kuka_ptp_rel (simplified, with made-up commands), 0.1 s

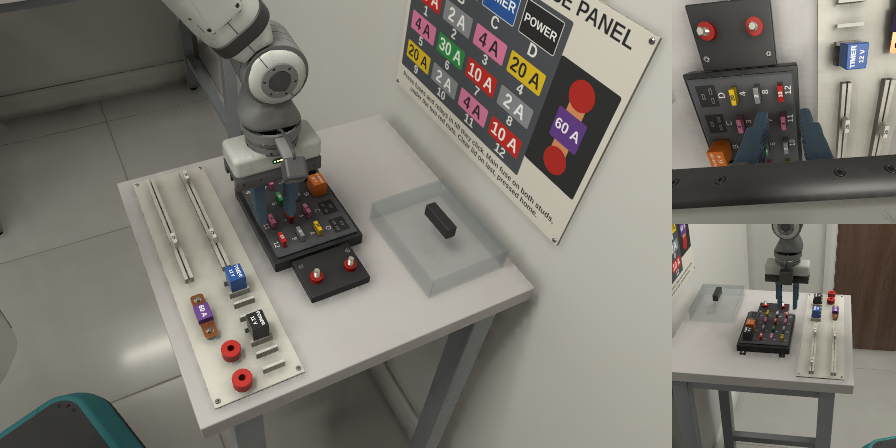R joints 22 30 115 0 34 87, 500 -178 74, 1 0 -100, -95 33 0, 30. Torso joints 485. Camera 153 -598 626, 51 46 -73, 70 -71 5

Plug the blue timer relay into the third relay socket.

PTP_REL {A1 1.11, A2 -1.10, A3 2.20, A4 0.01, A5 -1.10, A6 -1.13}
